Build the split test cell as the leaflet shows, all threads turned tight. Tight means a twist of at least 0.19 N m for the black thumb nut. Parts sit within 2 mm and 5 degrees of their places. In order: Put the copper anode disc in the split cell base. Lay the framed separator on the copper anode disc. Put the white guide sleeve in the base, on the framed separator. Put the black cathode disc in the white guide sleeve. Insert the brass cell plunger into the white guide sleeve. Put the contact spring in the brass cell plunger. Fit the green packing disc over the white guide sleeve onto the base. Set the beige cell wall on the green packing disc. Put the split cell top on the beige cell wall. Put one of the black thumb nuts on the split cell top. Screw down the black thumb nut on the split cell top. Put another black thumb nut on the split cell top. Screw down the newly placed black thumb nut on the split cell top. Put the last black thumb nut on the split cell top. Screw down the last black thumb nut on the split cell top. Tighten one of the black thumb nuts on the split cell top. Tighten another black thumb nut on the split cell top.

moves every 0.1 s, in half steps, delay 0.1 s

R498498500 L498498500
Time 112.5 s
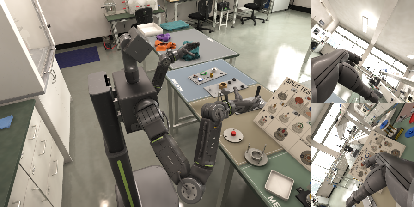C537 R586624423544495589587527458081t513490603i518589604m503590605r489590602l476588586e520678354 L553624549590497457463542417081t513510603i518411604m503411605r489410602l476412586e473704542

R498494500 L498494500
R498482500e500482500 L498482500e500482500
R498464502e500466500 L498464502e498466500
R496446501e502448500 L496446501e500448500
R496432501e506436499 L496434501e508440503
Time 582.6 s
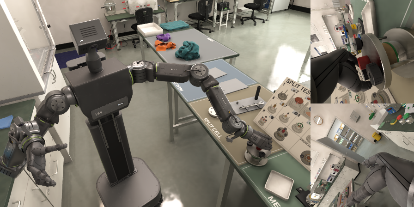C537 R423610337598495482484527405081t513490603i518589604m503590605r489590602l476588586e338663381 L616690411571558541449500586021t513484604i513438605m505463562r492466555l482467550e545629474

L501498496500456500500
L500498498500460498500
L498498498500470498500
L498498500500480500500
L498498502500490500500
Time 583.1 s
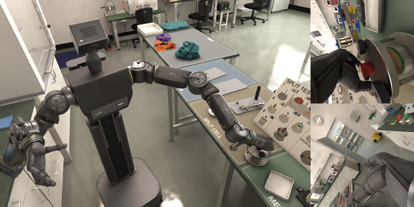C537 R423610337598495482484527405081t513490603i518589604m503590605r489590602l476588586e338663381 L616690411557557559428500570021t513484604i513438605m505463562r492466555l482467550e541632462

hold
hold
Lt500497500i500503500
Lt500495500i500505500
hold
Lt500496500i500505500
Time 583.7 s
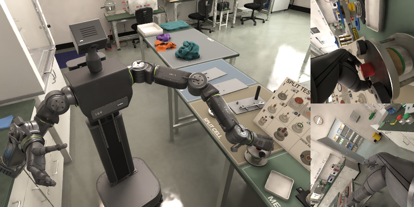C537 R423610337598495482484527405081t513490603i518589604m503590605r489590602l476588586e338663381 L616690411556557560427500569016t513480604i513441605m505463562r492466555l482467550e541632461

Lt500496500i500505500
Lt500496500i500501500
Lt500492498i501509498
Lt502476491i504525490m500500498r500500498l500500498
Lt505463481i507537479m500500497
Lt506460477i508539475r500500498
L498498502500502500500t506460477i508539475m500500497r500500498l501500498
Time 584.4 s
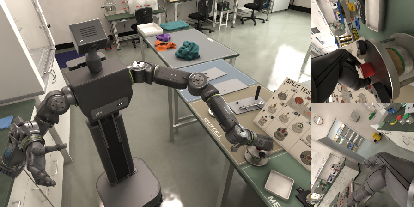C537 R423610337598495482484527405081t513490603i518589604m503590605r489590602l476588586e338663381 L616690411556557560427500569009t513476604i513445605m505463560r492466553l482467548e541632462

L498498502500512500500r500500498e506492511
L497498504500524500500m500500497r500500498l501500498
L497498504500534500500r500500498l500500498
L497498506500538500500
L497500506500538500500i508540475m500500498r500500498l500500498
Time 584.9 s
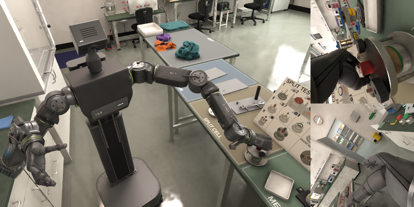C537 R423610337598495482484527405081t513490603i518589604m503590605r489590602l476588586e338663380 L616689411564557552437500578009t514475604i513445605m505463556r492466550l482467546e543630469

L497500506500538500500
L497498506500538500500
L497498506500540500500t505461477m500499498r499499499l500499499
L497498506500540500500e507490544
L497500506498540500500
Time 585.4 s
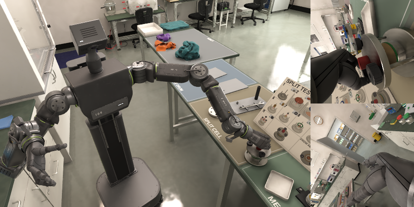C537 R423610337598495482484527405081t513490603i518589604m503590605r489590602l476588586e338663380 L616689411575557533460500592009t514475604i513444605m505463554r492466548l482466544e546628480

L497498506498540500500
L497500506500538502500r500499499l500499499
L499498504500526500500
L498498502500514500500
hold
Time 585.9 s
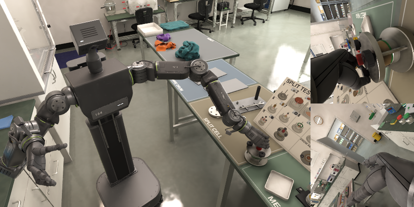C537 R423609337598495482484527405081t513490603i518589604m503590605r489590602l476588586e338663380 L616689412581557513484500599009t514474604i513444605m505462553r491465547l482465543e546627487

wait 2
Lt503470486i506533484
Lt501489497i502512497
Lt500501500i500499500
Li500499500
L500500502t500501500i500498500
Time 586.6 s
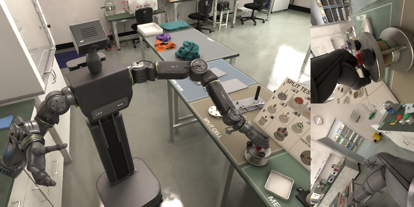C537 R423610337598495482484527405081t513490603i518589604m503590605r489590602l476588586e338663380 L615689412581557512485500599012t514477604i513442605m505462553r491465547l482465543e546627487

Lt500501500i500498500
Lt500506500i500494500m500500501r500500501l500501501
Lt500508500m500501505r500502503
L498498502t500505500i500498500m500502506r500501505l500501504
Lt499501500i500501500m500501506r500501503
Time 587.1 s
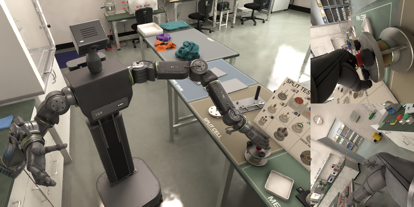C537 R423610337598495482484527405081t513490603i518589604m503590605r489590602l476588586e338663380 L616690412581557512485500599022t513484604i513436605m505463557r492466550l481466544e546627487

Lm500500504r500500502
Lm500499503r500500502l501501503
hold
Lm500500501r500500502l501501502
Lr500500502l500500502
Ll500500501
Lr500500501
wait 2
L498498500500496500500
L498498500500490500500
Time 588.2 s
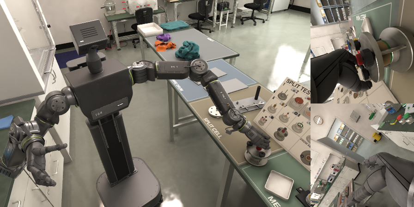C537 R423610337598495482484527405081t513490603i518589604m503590605r489590602l476588586e338663380 L616690412581557512485500599020t513484604i513438605m505463562r492466555l482467550e546627487

L498498498500478500500
L499498496500468500500
L501498496500460500500
L501498494500458500500
L499498494500456500500
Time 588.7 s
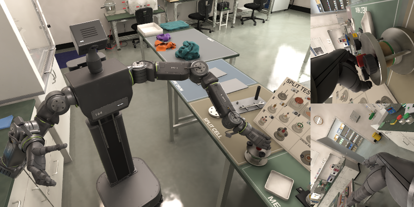C537 R423610337598495482484527405081t513490603i518589604m503590605r489590602l476588586e338663380 L616690411577557527466500594020t513484604i513438605m505463562r492466555l482467550e546628480

L499496496500454500500e488502433
L501498496500454500500
L501498496500456498500
L501498496500460498500
L498498498500464500500
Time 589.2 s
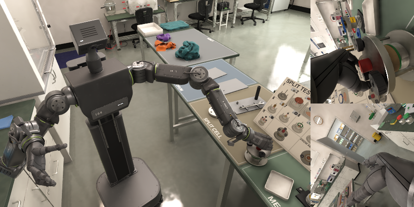C537 R423610337598495482484527405081t513490603i518589604m503590605r489590602l476588586e338663380 L616690411565557550438500579020t513484604i513438605m505463562r492466555l482467550e543630466

L498498500500474500500
hold
L500498502500494500500
L500498502
hold
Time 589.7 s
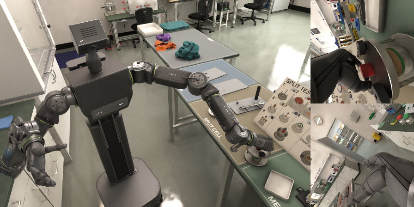C537 R423610337598495482484527405081t513490603i518589604m503590605r489590602l476588586e338663380 L616690411557557559428500569020t513484604i513438605m505463562r492466555l482467550e541631461

Lt500497500i500503500
Lt500495500i500505500
Li500505500
Lt500496500i500505500
Lt500498500i500505500
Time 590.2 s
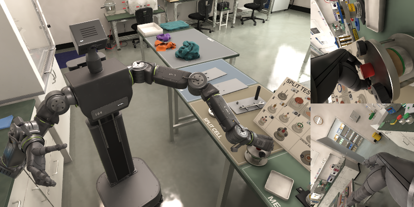C537 R423610337598495482484527405081t513490603i518589604m503590605r489590602l476588586e338663380 L616690411556557559428500569014t513479605i513443606m505464562r492466555l482467550e541631461

Lt500500499i500502500
Lt501484495i502516494m500500499r500500499l500500499
Lt503468487i505531485m500500497r500500497l501500498
L497498504500502500500t506459478i508539476
L497498504500512498500i508537477m500500497l501500498
L497498504500524500500t506459478i508538476m500500497r500500498l501500498
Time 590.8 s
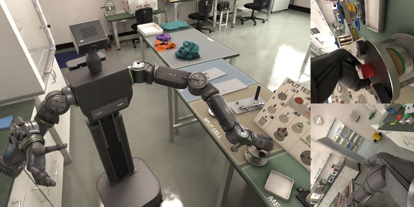C537 R423610337598495482484527405081t513490603i518589604m503590605r489590602l476588586e338663380 L616690411557557559428500569010t513477604i513446605m505463559r492466553l483467548e541631462

L497498506500532500500t506460478r500500498
L497498506500536500500m500500497r500500498l500500498
L497498508500538500500
L497498506500538500500m500500498r500500498l500500498
L497498508500540500500
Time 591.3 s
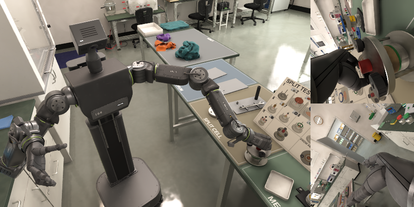C537 R423610337598495482484527405081t513490603i518589604m503590605r489590602l476588586e338663380 L616690411569557544446500584009t513476604i513445605m505463555r492466550l482467545e544629473

L497498508500540500500m500499498r500499498l500499499e508488548
L497498508500540500500
L497498508498538500500
L499498506498538500500
L499498506500536500500t505461478i509539475r500499499l500499499
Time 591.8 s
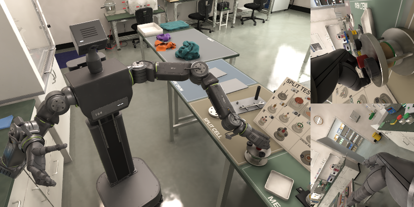C537 R423610337598495482484527405081t513490603i518589604m503590605r489590602l476588586e338663380 L615690411579557524471500596010t513476604i513445605m505462553r492465548l482466544e546627483

L499498506500526500500
hold
hold
hold
hold
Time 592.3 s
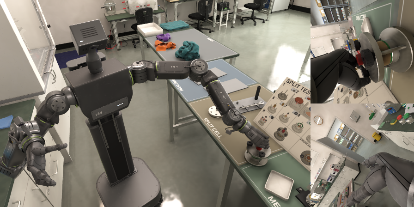C537 R423610337598495482484527405081t513490603i518589604m503590605r489590602l476588586e338663380 L615690412581557512485500599009t513475604i512444605m505462553r492465547l482465543e546627487

Lt501479492i504523491
Lt500501500i500501500
Li500499500
Lt500501500i500498500
Lt500501500i500498500
Lt500502500i500498500
Lt499507500i500495500m500501503r500500502l500500502
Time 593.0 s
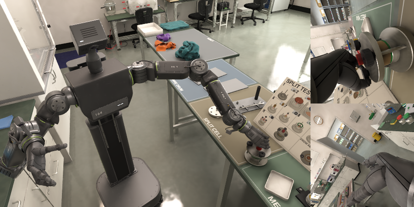C537 R423610337598495482484527405081t513490603i518589604m503590605r489590602l476588586e338663380 L616690412581557512485500599015t513479604i512441605m505462553r492465547l482465543e546627487

Lt499505500i500496500m500501506r500501503l500501503
Li500499500m500501506r500502504l501502503
Lt500501501m500500505r500501505l500501504
Lm500500504
Lr500499503l500500503
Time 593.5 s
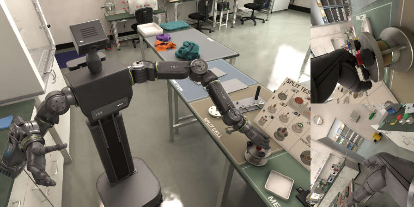C537 R423610337598495482484527405081t513490603i518589604m503590605r489590602l476588586e338663380 L616690412581557512485500599021t513484605i512438605m505464561r492466553l482467548e546627487

Lr500500502
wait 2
L498498500500496500500
L498498500500490500500
L498498498500478500500
L498498498500468500500
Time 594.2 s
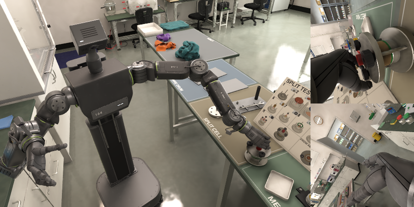C537 R423610337598495482484527405081t513490603i518589604m503590605r489590602l476588586e338663380 L616690411580557516480500598020t513484605i512438605m505464562r492466555l482467550e546627485

L501498496500460500500
L501498494500456500500
L499498494500454500500e493506432
L499496496500454500500
L499496496500454498500
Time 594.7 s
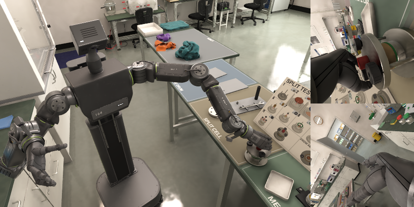C537 R423610337598495482484527405081t513490603i518589604m503590605r489590602l476588586e338663380 L616690411571558540451500587020t513484605i512438605m505464562r492466555l482467550e545628474

L501496496500456498500
L501498496500460500500
L500500498500464500500
L498498500500474500500
hold
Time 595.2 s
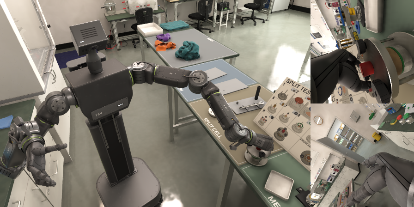C537 R423610337598495482484527405081t513490603i518589604m503590605r489590602l476588586e338663380 L616690411558557558429500571020t513484605i512438605m505464562r492466555l482467550e541631462

L498498502500494500500
hold
L500498502
Lt500496500i500503500
Lt500494500i500505500
Lt500494500i500505500
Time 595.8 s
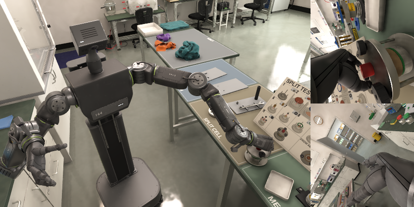C537 R423610337598495482484527405081t513490603i518589604m503590605r489590602l476588586e338663380 L616690411556557560427500569018t513482605i512440605m505464562r492466555l482467550e541632461

Lt500494500i500506500
Lt500499500i500506500
Lt500491498i501508498
Lt502475490i504524490m500500498r500500498l500500499
Lt505461479i508536479m500500497l501500498
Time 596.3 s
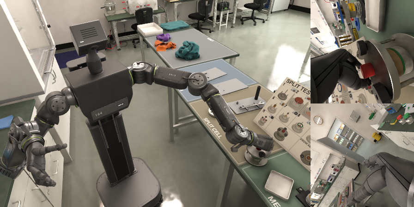C537 R423610337598495482484527405081t513490603i518589604m503590605r489590602l476588586e338663380 L616690411556557560427500569011t512478605i512445605m505464562r492466555l482467550e541632461

L498498502500502500500t506458476i509538476r500500497
L496498501500512500500i509539475m500500497l501500498
L496498501500524500500r500500498l500500498
L494498501500534500500m500500497r500500498l500500498e515480545
L493498503500538500500r500500498l500500498
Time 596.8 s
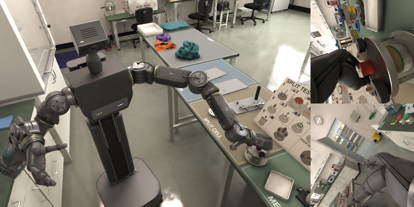C537 R423610337598495482484527405081t513490603i518589604m503590605r489590602l476588586e338663380 L616690411562557554434500576008t513475604i512445605m506464557r492466551l482467546e543630466

L493498503500538500500
L493498503500540500500m500500498r499500498l500499498
L493498503500540500500t504464480i508537478m500500498r499500498
L493498503500540500500t505461477i509540474m500500498r500499498
L495498503500538500500m500499498l500499499
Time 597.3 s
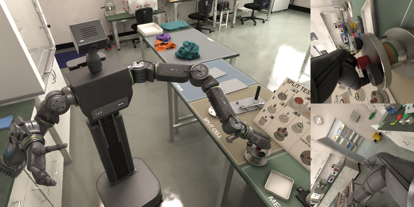C537 R423610337598495482484527405081t513490603i518589604m503590605r489590602l476588586e338663380 L616690412575557535458500591008t513475604i512444605m506464554r492466548l482466544e545627477

L495498503500538500500t504464481i508538478r500499499
L495498503498540502500t505461477i509540474r500499499
L495498505498538502500i509540475
L495498503500528500500t505463480i508538478r500499499
Lt505463479i509539476
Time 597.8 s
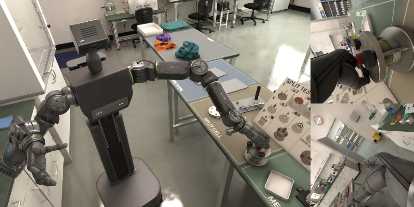C537 R424609337598495482484527405081t513490603i518589604m503590605r489590602l476588586e338663380 L616690412581557514483500598009t513475604i512444605m506463553r492465547l482465543e546627486

Lt505461477i509540474
hold
Li509540475
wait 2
Lt502478492i504523491
Lt500501500i500501500
Li500499500
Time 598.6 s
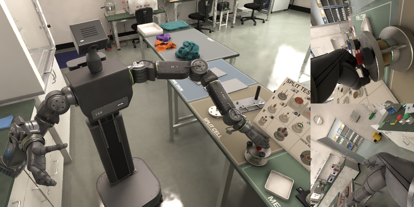C537 R423610337598495482484527405081t513490603i518589604m503590605r489590602l476588586e338663380 L616690412581557512485500599010t513475604i512444605m506463553r492464547l482465543e546627487

Lt500501500i500498500
Li500498500
Lt500501500i500498500
Lt500507500i500495500m500501504r500500502l500500501
Li500496500m500501506r500501503l500502505
Lt500504500i500499500m500501506r500502506
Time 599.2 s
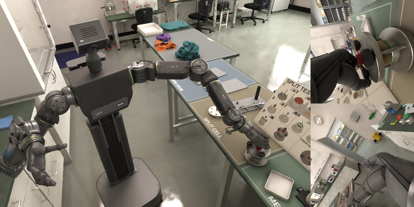C537 R423610337598495482484527405081t513490603i518589604m503590605r489590602l476588586e338663380 L616690411581557512485500599018t512482604i512438605m506463555r492464548l482465544e546627487

Lm500500505l500501502
Lm500500504r500500503l500500501
Lt500499500r500500503l501500501
Lr500500502
Ll500500501
Ll500500502
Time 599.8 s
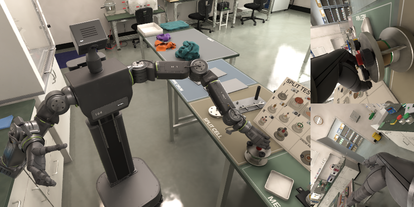C537 R423610337598495482484527405081t513490603i518589604m503590605r489590602l476588586e338663380 L616690412581557512485500599020t512483604i512438605m506464562r492466555l482467550e546627487

Lr500500501
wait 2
L498498502500494500500
L498498500500488500500
L498498498500478500500
L499498496500470500500e498496459
L499498496500462500500
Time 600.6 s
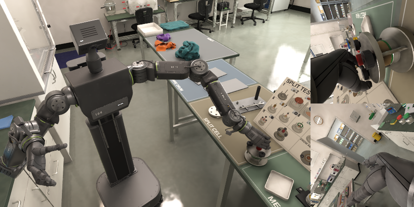C537 R423610337598495482484527405081t513490603i518589604m503590605r489590602l476588586e338663380 L616690412580557519477500597020t512483604i512438605m506464562r492466556l482467550e546627484

L499496494500456500500
L499496494500454500500
L499498496500454500500
L501498496500454500500
L501498496500456500500
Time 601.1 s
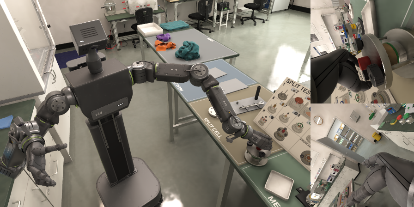C537 R423610337598495482484527405081t513490603i518589604m503590605r489590602l476588586e338663380 L616690411570557542449500586020t512483604i512438605m506464562r492466556l482467550e544628472

L499498496500460500500
L498500498500466498500
L498498500500474498500
hold
L500498502500492500500
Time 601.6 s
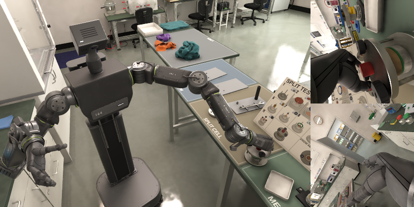C537 R423610337598495482484527405081t513490603i518589604m503590605r489590602l476588586e338663380 L616690411557557559429500570020t512483604i512438605m506464562r492466556l482467550e541631461

hold
hold
Lt500497500i500503500
L498498502t500495500i500505500
Lt500495500i500505500
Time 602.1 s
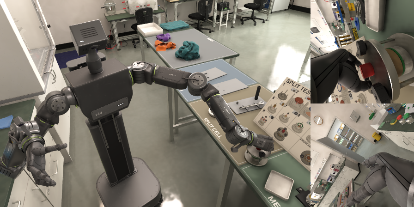C537 R423610337598495482484527405081t513490603i518589604m503590605r489590602l476588586e338663380 L616690411556557560427500568018t512482604i512440605m506464562r492466556l482467550e541632461

Lt500496500i500505500
Lt500496500i500505500
Lt501492498i502509498r500500499
Lt502475491i504524490m500500498r500500498l500500498
Lt505462481i508536479m500500497r500500497
L498498502500502500500t505460477i508538476l501500498
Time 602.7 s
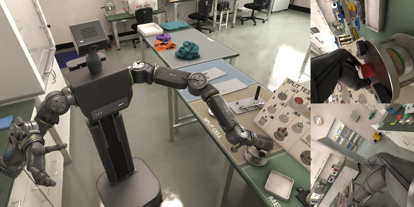C537 R423610337598495482484527405081t513490603i518589604m503590605r489590602l476588586e338663380 L616690411556557560427500568010t513477604i512445605m506464561r492466554l482467549e541632461

L498498502500512500500t505459476i509539475m500500497r500500498l501499498
L497498504500526500500t505460477r500500498
L497498504500534500500m500500497r500500498l500500498e515478547
L497498506500538500500r500500498l500500498
L497498506500538500500
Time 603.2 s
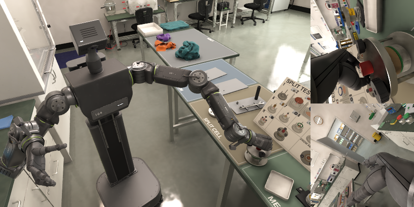C537 R423610337598495482484527405081t513490603i518589604m503590605r489590602l476588586e338663380 L616690411563557552437500577009t513476604i513445605m506464557r492466551l483467546e543629468

L497498506498540500500m500500497r499500498l500500498
L497498506498540500500
L497498506498540500500
L497498506500540500500i509540475m500499499r500499499l500499499
L497498506500540500500
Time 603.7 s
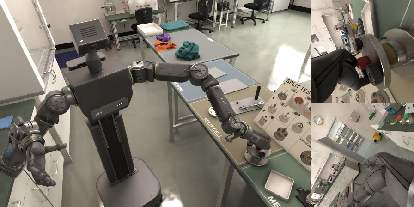C537 R423610337598495482484527405081t513490603i518589604m503590605r489590602l476588586e338663380 L615690411575557533460500592009t514475604i513444605m506464553r491466549l482467544e545627479

L497498506500540500500
L499498506500538500500
L499498504500528500500t504461478r500499499l500499499
hold
hold
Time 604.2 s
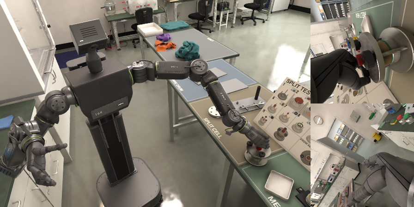C537 R423609337598495482484527405081t513490603i518589604m503590605r489590602l476588586e338663380 L615690412581557514483500599009t514475604i512444605m506463553r492465548l482465543e546627486

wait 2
Lt501478492i504524491
Lt501500500i500501500
Lt500501500i499499500
Lt500501500i499498500
Lt500500499i500498500
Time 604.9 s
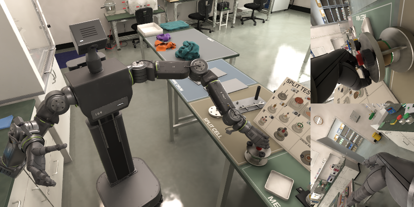C537 R423610337598495482484527405081t513490603i518589604m503590605r489590602l476588586e338663380 L616690411581557513485500599014t514479604i513442606m506463553r492465547l482465543e546627487

Lt500501500i500497500
L498498502t499507500i500495500m500501503r500500502l500501503
Li500497500m500500505r500501503
Lt499504500m499500506r500502504l501502505
Lm499500505r500501505l500500503
Lt499499500m500500504l500500502
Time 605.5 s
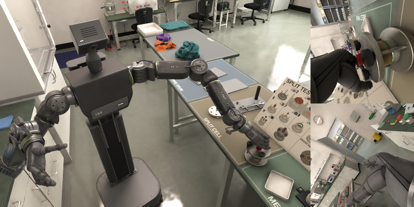C537 R423610337598495482484527405081t513490603i518589604m503590605r489590602l476588586e338663380 L616690411581557512485500599022t513485604i513438606m505463559r492466552l482466547e546627487

Lm500500502r500499503l500500501
Lt500499500m500500502r500500502l500500501
hold
Ll500500501
Ll501501502
Ll501501501
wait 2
L498498500500494500500
L498498500500488500500
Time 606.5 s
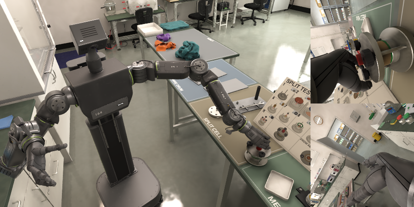C537 R423610337598495482484527405081t513490603i518589604m503590605r489590602l476588586e338663380 L616690412581557513484500599021t513484604i513438606m505464562r492466555l482467550e546627487

L500498498500478500500
L500498498500468500500
L501498496500460500500e497498445
L499498496500456500500
L499498494500456500500
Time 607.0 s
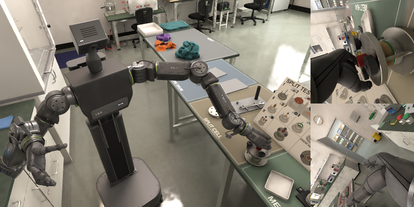C537 R423610337598495482484527405081t513490603i518589604m503590605r489590602l476588586e338663380 L616690411576557530463500593021t513484604i513438606m505464562r492466555l482467550e546627479

L499498496500454500500
L501498496500454500500
L501498496500454500500
L499498496500460498500
L498498498500466498500
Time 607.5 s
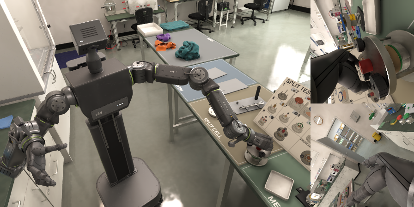C537 R423610337598495482484527405081t513490603i518589604m503590605r489590602l476588586e338663380 L616690411562558553435500576021t513484604i513438606m505464562r492466555l482467550e543629466

L498498500500476498500
L500498500500484500500
L500498502
hold
hold
